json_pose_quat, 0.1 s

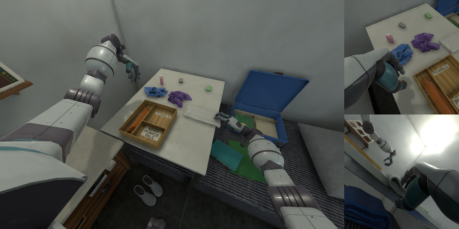R 812 -92 -3, 33 81 -48, 1 51 86, 46, tips 21 25 153, 30 92 154, 6 92 154. L 773 576 219, -45 -26 -85, -89 17 42, 22, tips 21 -37 153, 30 -79 155, 6 -80 154. Base. Head 22 49. Camera 173 29 689, 61 25 -75, 37 -93 0
{"right": {"position": [0.812, -0.092, -0.003], "rotation": [0.143, 0.086, 0.856, 0.489], "gripper": 0.046, "thumb": [0.021, 0.025, 0.153], "index": [0.030, 0.092, 0.154], "middle": [0.006, 0.092, 0.154]}, "left": {"position": [0.773, 0.576, 0.219], "rotation": [0.267, 0.641, -0.717, -0.056], "gripper": 0.022, "thumb": [0.021, -0.037, 0.153], "index": [0.030, -0.079, 0.155], "middle": [0.006, -0.080, 0.154]}, "base": [0.000, 0.000, 0.000], "head": [0.383, 0.849]}

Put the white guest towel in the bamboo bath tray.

{"right": {"position": [0.812, -0.092, -0.001], "gripper": 0.040, "thumb": [0.021, 0.028, 0.153], "index": [0.030, 0.088, 0.154], "middle": [0.006, 0.088, 0.154]}, "left": {"thumb": [0.021, -0.036, 0.153], "index": [0.030, -0.080, 0.155]}}
